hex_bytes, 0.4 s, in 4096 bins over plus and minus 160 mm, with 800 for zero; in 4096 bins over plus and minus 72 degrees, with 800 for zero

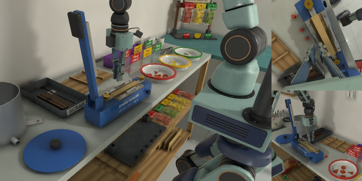R -45 398 832, 0 100 0, 65 0 -76, 13. Base. Camera 1307, 3 49 87, 100 -7 0

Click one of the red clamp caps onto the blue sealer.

60D7138427FE801CEAC82800800800
